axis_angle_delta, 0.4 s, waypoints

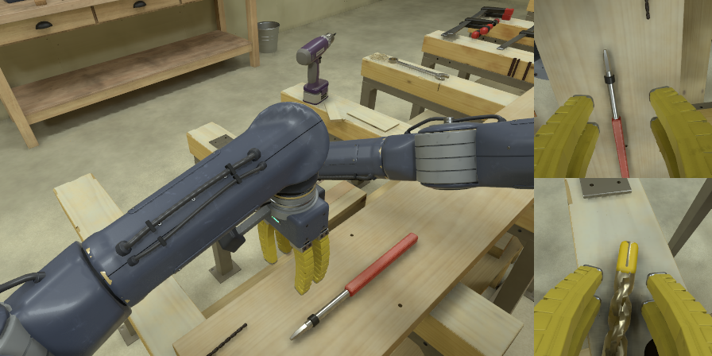R 906 -139 20, 76 -16 -64, -21 -98 -1, 39. L 471 84 200, 3 -4 -100, 100 8 3, 50. Camera 173 306 668, 67 -41 -62, -56 -83 -5

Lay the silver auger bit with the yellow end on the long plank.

right position: -0.4 -0.1 -0.4; rotation: -0.21 0.38 -0.90 1.8; gripper: 3.0
left position: 0.0 0.0 0.0; gripper: 4.9
